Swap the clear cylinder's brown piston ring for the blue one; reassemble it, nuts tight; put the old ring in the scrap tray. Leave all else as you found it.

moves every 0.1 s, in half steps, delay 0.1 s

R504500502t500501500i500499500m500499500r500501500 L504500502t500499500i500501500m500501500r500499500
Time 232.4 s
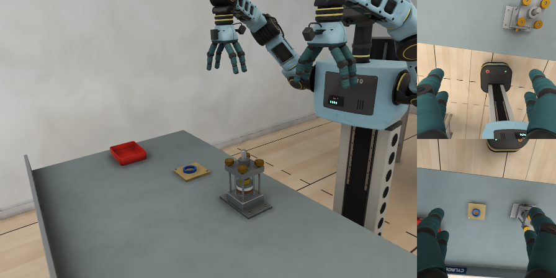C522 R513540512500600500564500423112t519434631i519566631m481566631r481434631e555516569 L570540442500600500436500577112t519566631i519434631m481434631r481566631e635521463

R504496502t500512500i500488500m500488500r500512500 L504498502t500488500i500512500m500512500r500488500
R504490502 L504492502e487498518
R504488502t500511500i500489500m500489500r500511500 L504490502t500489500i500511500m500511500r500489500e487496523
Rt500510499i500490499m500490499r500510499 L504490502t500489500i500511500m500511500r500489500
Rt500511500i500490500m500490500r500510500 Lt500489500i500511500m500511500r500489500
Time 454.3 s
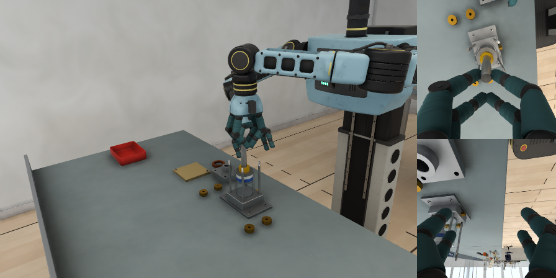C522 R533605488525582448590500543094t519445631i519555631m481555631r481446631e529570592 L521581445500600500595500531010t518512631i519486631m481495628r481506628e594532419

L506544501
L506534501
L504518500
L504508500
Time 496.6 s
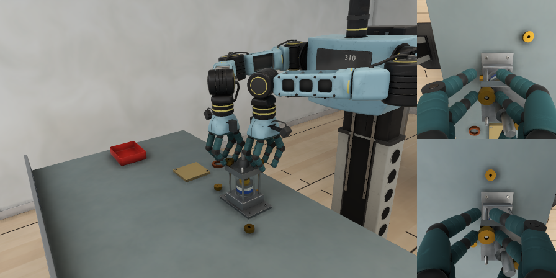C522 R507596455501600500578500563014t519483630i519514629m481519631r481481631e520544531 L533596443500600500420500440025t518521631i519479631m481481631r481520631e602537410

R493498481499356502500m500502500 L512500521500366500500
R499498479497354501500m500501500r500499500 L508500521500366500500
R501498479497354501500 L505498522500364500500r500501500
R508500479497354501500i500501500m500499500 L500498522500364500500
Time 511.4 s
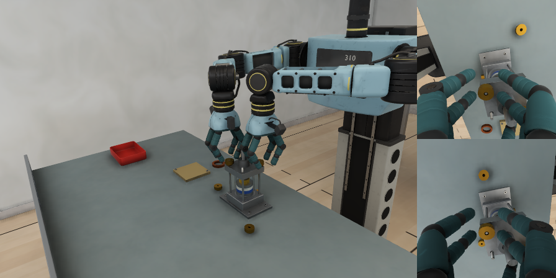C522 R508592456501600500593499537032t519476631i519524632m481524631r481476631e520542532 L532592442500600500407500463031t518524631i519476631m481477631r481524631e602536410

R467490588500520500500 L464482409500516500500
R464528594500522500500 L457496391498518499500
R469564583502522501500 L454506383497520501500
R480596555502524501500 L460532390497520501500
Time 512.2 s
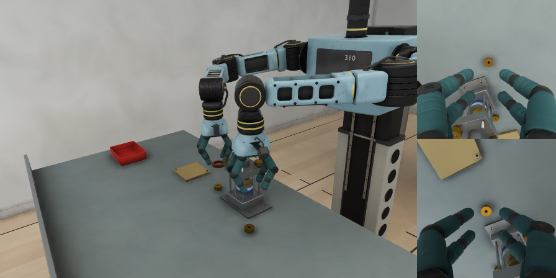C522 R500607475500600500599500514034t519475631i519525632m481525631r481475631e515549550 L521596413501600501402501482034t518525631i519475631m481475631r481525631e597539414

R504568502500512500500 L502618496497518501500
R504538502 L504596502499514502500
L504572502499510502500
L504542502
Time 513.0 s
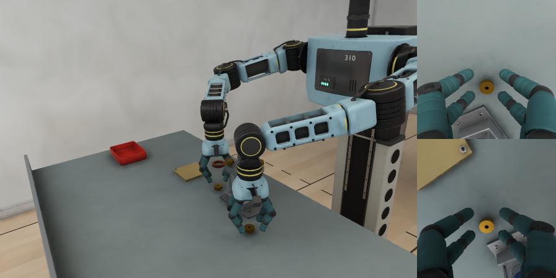C522 R500621475500600500600500506034t519475631i519525632m481525631r481475631e516555549 L520621411500600500400500495034t518525631i519475631m481475631r481525631e595551418

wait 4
R503498499
hold
hold
hold
R502512501 L504512502
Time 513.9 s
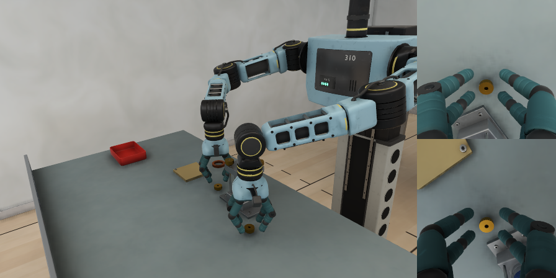C522 R500621474500600500600500506034t519475631i519525632m481525631r481475631e516555549 L520621411500600500400500495034t518525631i519475631m481475631r481525631e595551418

R503526504 L505526503
R503536504500502500500 L505534503
R503534504 L504536502
R504524502 L504524502
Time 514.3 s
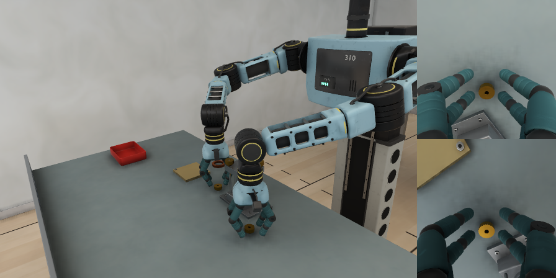C522 R500625475501600500600499505034t519475631i519525632m481525631r481475631e516556549 L520625411500600500400500495034t518525631i519475631m481475631r481525631e595552419

R504512502499500502500 L504512502
hold
Rt500506500i500494500m500494500r500505500 Lt500495500i500504500m500505500r500495500
hold
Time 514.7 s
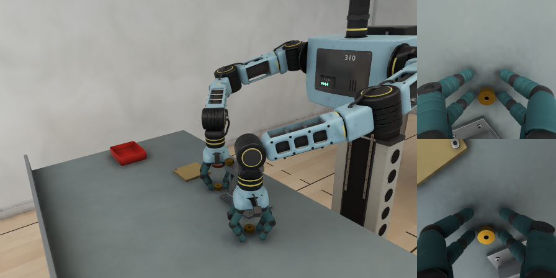C522 R501627475500600500600500505034t519475631i519525632m481525631r481475631e517558549 L520627411500600500400500495034t518525631i519475631m481475631r481525631e594554420

Rt500506500i500494500r500505500 Lt500495500i500504500m500505500
Rt500505500i500494500m500494500r500505500 Lt500495500i500504500m500505500r500495500
Rt500502499i500497499m500497499r500502499 Lt500496500i500504500m500505500r500495500
Rt500505498i500492497m500492497r500508498 Li500504500
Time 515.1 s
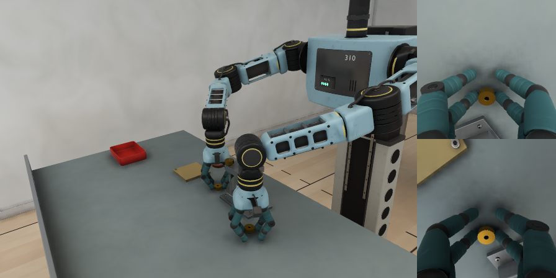C522 R501627475500600500600500505019t519483631i519518632m481519631r481480631e517558549 L520627411500600500400500495022t518518631i519480631m481481631r481520631e594554420

Rt500501500i500499500m500497500r500504500 Lt500499500i500501500m500502500r500499500
Rr500504500 Lt500497499i500504499m500507498r500494498
R502496501i500502501m500497500r500505500 L504496502t500493497i500509496m500512495r500488495
R502484501 L504484502t500490496i500514494m500517493r500483493
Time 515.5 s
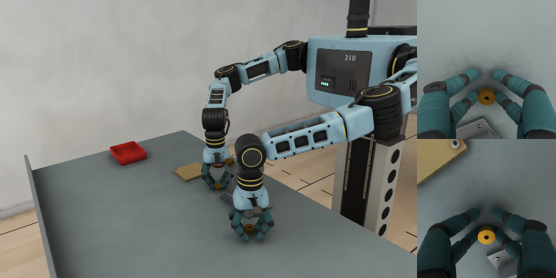C522 R501627475500600500600500505015t519484631i519516631m481519632r481481632e517558549 L520627411500600500400500495016t518515631i519483630m481482631r481519631e594554420

R502468501500496500500m500496499r500505499 L504466502500496500500t500493497
R502440501500486500500m500495499r500506499 L504438502500486500500i500506498m500515494r500485494
R502416501500474500500 L504412502500474500500t500508503i500491505m500501500r500498500
R502394501500464500500m500494498r500506498 L504388500500462500500
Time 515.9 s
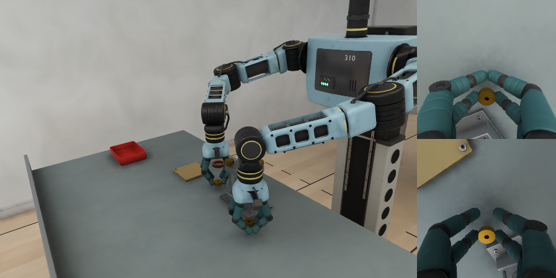C522 R500621475500600500600500509016t519484631i519516631m481519632r481482632e516556549 L520621411500600500400500491000t518508628i519494626m481483631r481518631e595552418

R504378502500456500500m500493498r500506498 L504372502500456500500t500507503m500502500r500497500
R507370499500452500500r500507498 L505366509500454500500r500496500
R514370494500450500500m500492498r500507498 L504370524501452498500m500504500r500495500
R540390477500450500500m500492497r500507497 L506392556501452498500m500505499
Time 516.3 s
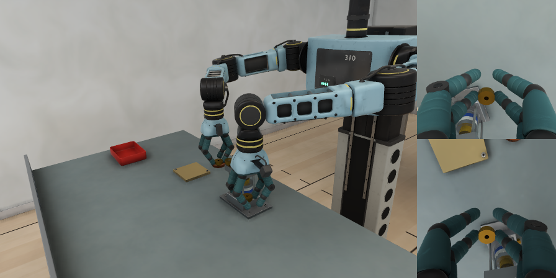C522 R501602475500600499594500533016t519484631i519516631m481519632r481482632e515548551 L520601411500600499406499467015t518516631i519484631m481481632r481519632e597543415

R566416460502452501500 L509422588501452498500r500495499
R588448447502454501500m500491497r500508497 L512454610500452500500m500506498r500494498
R591476444502456501500m500491497 L513480613500456500500
R575500454501464498500r500509497 L511502592502464501500m500507498
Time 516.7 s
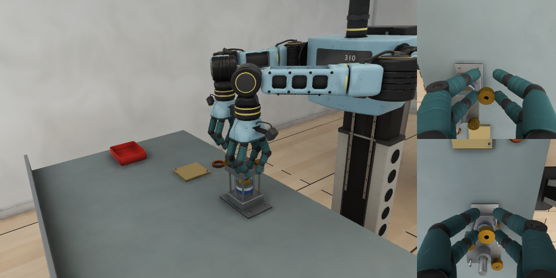C522 R511589468499600500582501557016t519484631i519516631m481518632r481482632e515542546 L521589425500600499418499442015t518516631i519484631m481481632r481518632e597536415

R550514471501474498500 L507514563503474499500r500493498
R527514486498484499500m500490497 L503514535503484499500m500508498
R512508494r500510497 Lr500493497
Rm500489496r500510496 L504504506m500508497r500492497
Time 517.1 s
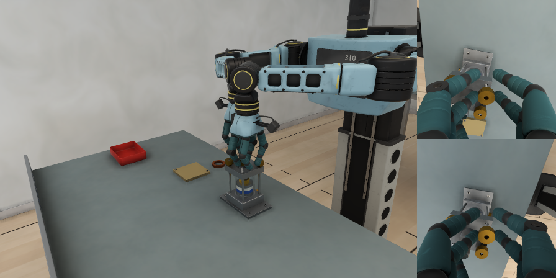C522 R519590463500600500572500569016t519484631i519516631m481518632r481482632e517542539 L521590435500600500428500431015t518516631i519484631m481482632r481518632e596536416

R504500500500500500500 Lm500509497
Rr500511496
Rm500489496 Lm500509497r500491497
hold
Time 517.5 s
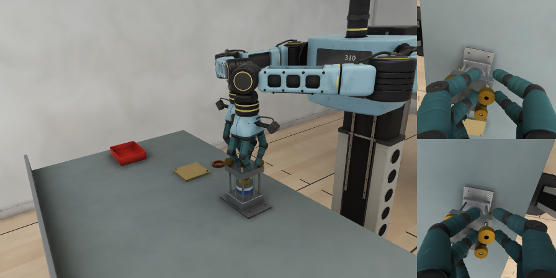C522 R519591463500600500572500569016t519484631i519516631m481518631r481482631e517542539 L521591435500600500428500431015t518516631i519484631m481482632r481518632e596536416

R501498503m500488496r500512496 L502498501m500510496
R501502503 L502502501r500490496
R501510503 L500510500
R499518502m500487495r500513496 L501518498499500502500m500511496
R499524502 L501524498r500489496
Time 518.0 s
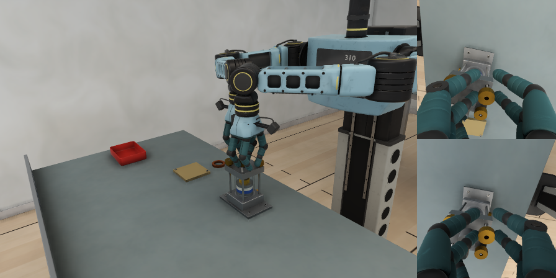C522 R519591463500600500572500569016t519484631i519516631m481518631r481482631e517543539 L521591435500600500428500431015t518516631i519484631m481482631r481518631e596537416

R503522504500518500500 L499522497499522502500
R511514505500558500500r500514495 L494514495500564500500
R516508508500598500500m500486495 L486506493498604499500m500512496r500488496
R519502507500622500500 L481502493498630499500
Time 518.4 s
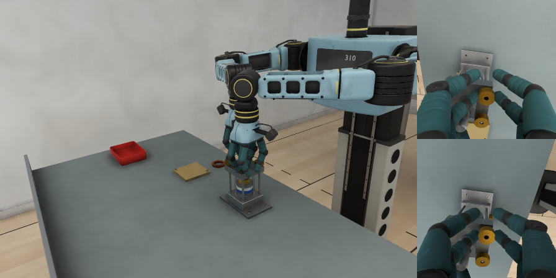C522 R519595463500600500579500561016t519484631i519516631m481518631r481482631e517544540 L521595435500600500420500440015t518516631i519484631m481482631r481518631e595538417

R522500506500632500500r500514495 L479500497500640500500m500513496
R521500501500634500500 L479500501500644500500r500488496
R521500497500634500500m500485495r500515495 L480500506500646500500m500514495
R521498492500636500500m500485494 L482500509499646502500
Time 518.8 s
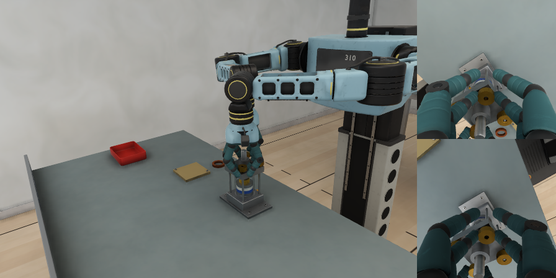C522 R523595464500600500600500495016t519484631i519516631m481518631r481483631e517545540 L517595434501600500401501511015t518516631i519484631m481482631r481517631e593539420

R520498490500636500500m500484494 L484500515499646502500m500514495r500487496
R518500486500636500500 L487500518500646500500m500515495
R511500490498596499500t500495500i500505500m500489495r500510496 L494500513500604500500t500505500i500495500m500509496r500492496
R503500499498514499500m500490495r500509496 L502500501500516500500r500493496
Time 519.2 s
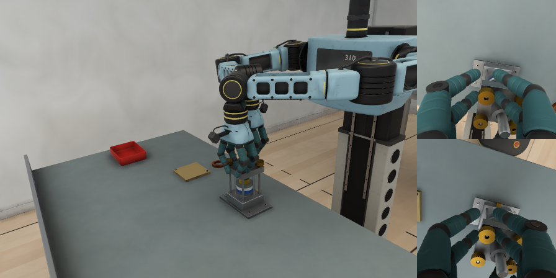C522 R526595463500600500568500427016t519484631i519516631m481518632r481483631e517546538 L514595436500600499441501581015t518516631i519484631m481482631r481518631e590539424

R494498508500434500500r500508495 L509500491499430502500m500508496
R487498514500384500500m500490495 L516498485499376502500m500507496r500493497
R483498512500364500500m500491496r500507496 L520498485499356502500m500506497r500493497
R480498508500358500500r500506497 L523498489502348501500m500506497r500494498
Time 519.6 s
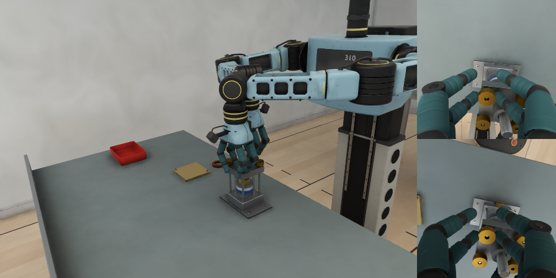C522 R525595463500600500577500437026t519479631i519521631m481518630r481483630e517546539 L515595435500600499430501572025t518521631i519480631m481482630r481518630e590539423

R480498506500358500500m500492497 L525498494502346501500m500505498r500495498
R479498501500358500500r500505498 L527498500502346501500m500505498e514490480
R479498497499356502500m500493497 L527498504500346500500m500505498r500496499e512488484
R479498492499356502500r500504499 L524498509500346500500m500504499r500497499e511490487
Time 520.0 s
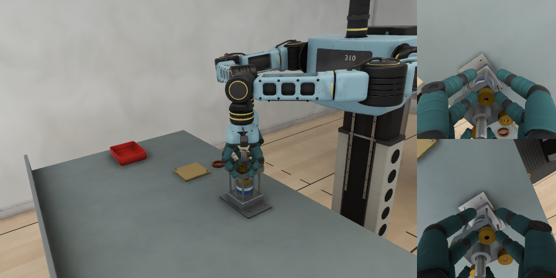C522 R522595464501600500599499512026t519479631i519521631m481518630r481482630e517546540 L518595434499600500400499494025t518521631i519479631m481481630r481518630e594539419

R487496494499398502500t500502500i500498500m500498500r500500501 L518498509500390500500t500495500i500505500m500500501r500501501e506498492
R498498499500482500500t500505498i500493498m500495499r500504499 L505498503500482500500m500498501r500502501
R511498505500564500500t500508497i500488496m500490497r500509497 L493498497501568498500t500499500i500501500m500499501
R518500509500614500500t500508497i500487495m500488496r500511496 L483500494501622498500t500499499i500504498m500505499r500496499
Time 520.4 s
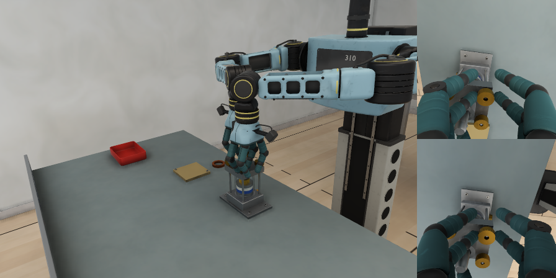C522 R519595463500600500576500565023t519481631i519519631m481519630r481481630e517545539 L521595435499600499423499437019t518518631i519482631m481480631r481519630e596538416

R523498509500634500500i500491497 L479500497501644498500t500494498i500510497m500513497r500488497
R524498505500640500500i500496499 L478500500500650500500t500491497i500513495m500516495r500485495
R525498499500642500500r500510497 L478498505499654502500t500493498r500486496
R523500493500644500500 L480498508499654502500i500506498m500514495
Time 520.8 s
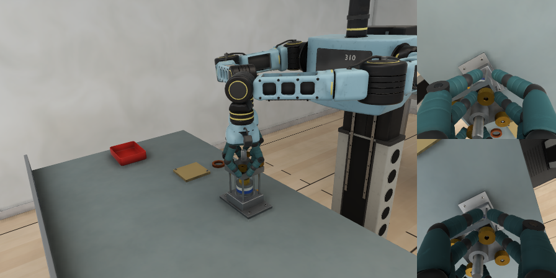C522 R522595464500600500600500502003t519488628i519508627m481518630r481483630e517546540 L518595434501600500400501505007t518513629i519490629m481481631r481517630e593538420

R522500491500644500500 L482498514499654502500
R519500487500644500500 L487500518500654500500t500506503i500490504m500503500r500498500
R512498488500602500500t500499500i500501500m500490497r500509497 L491500514500610500500t500511503i500484504m500498500r500504500
R503498499500518500500t500496502i500505502m500494499r500504499 L501500503500520500500m500497500r500504500
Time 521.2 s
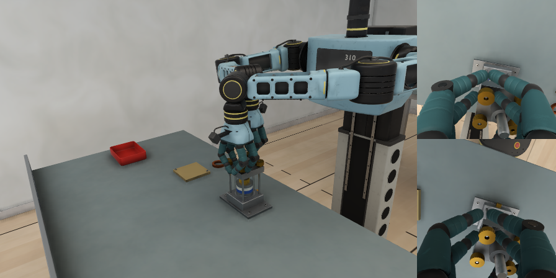C522 R526595463500600500570500429003t519489628i519508627m481518630r481483630e517547539 L514595436500600500439500580001t518510629i519494627m481481631r481518631e590539424

R494498508500438500500t500492502i500511503m500500501r500499500 L509500491499432502500
R487498514500386500500t500491503i500512504m500503501r500497501 L516498485499378502500t500503500
R483498512500366500500r500496501 L520498485499356502500
R482498509500358500500t500497501 L525498490500348500500r500499500
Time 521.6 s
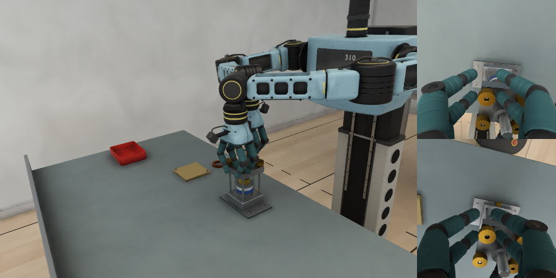C522 R525595463500600500577500437018t519482630i519516630m481520631r481481630e517547539 L514595435500600499430500572024t518520631i519480631m481479631r481522631e590539423

R481498507500358500500 L527498495500346500500
R481500502500356500500r500499500 L527498500500346500500
R479500497500356500500i500501500 L527498504500346500500m500501500
R481500493500356500500r500501500 L524500509502346501500
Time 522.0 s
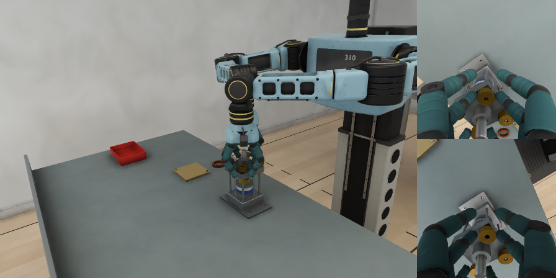C522 R522595464500600500599500512025t519479631i519520631m481522631r481479631e517546540 L518595434500600499400500494026t518521631i519479631m481478631r481521631e594539419

R487498494499398502500t500505500i500495500m500494500r500505500 L518500509502390501500t500495500i500504500m500505500r500495500
R500498500499482502500 L505500503500482500500
R511498505499564502500r500505500 L493498497500568500500m500501500
R518500509500614500500t500501499i500496498m500495498r500504498 L483498494500622500500t500499500m500504499r500498499
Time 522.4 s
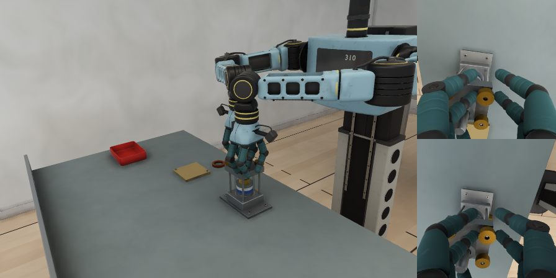C522 R519595463500600500576500565020t519482631i519518631m481519632r481481631e517545540 L521595435500600500423499437020t518518631i519481631m481480631r481518631e596538416

R521500508500636500500t500501500i500499500m500497499r500503500 L480498495500644500500t500497498i500505498m500509497r500493497
R522500504500642500500m500496499 L479500499498652499500t500494497i500510496m500514495r500488495
R525498499500644500500m500495499r500503500 L480498504498654499500t500494497i500510496m500514495r500487495
R525498494500644500500r500504499 L480498508500654500500
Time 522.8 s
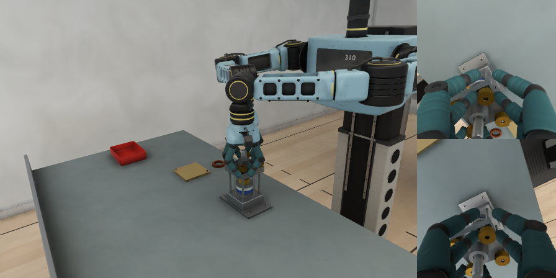C522 R522595464500600500600500501015t519484631i519515631m481520632r481482631e517546540 L518595434500600500400500505012t518514630i519486629m481481631r481517631e593539419

R522500491501644498500m500493498r500504499 L482498514500654500500i500503499
R519500487500642500500m500493498e505500485 L487498518500654500500
R512500488500604500500t500495500i500505500m500498498r500499499 L493498514499612502500t500501501i500499501m500512496r500489496
R504498497500522500500r500498499 L501498503499522502500t500504502i500495502m500507498r500494498
